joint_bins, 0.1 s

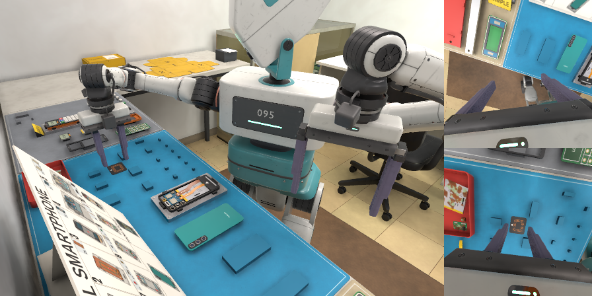R joints 128 86 -107 117 -77 108 -31, 336 -412 38, 0 1 -100, -89 45 0, 54. L joints 130 45 -95 100 -58 107 -122, 393 213 171, 0 0 -100, 0 -100 0, 128. Torso joints 209. Base. Camera 840 198 514, -77 -37 -52, -44 90 0

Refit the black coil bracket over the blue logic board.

127 129 127 128 127 127 127 107 128 128 128 128 128 128 128 255 128 128 128 128
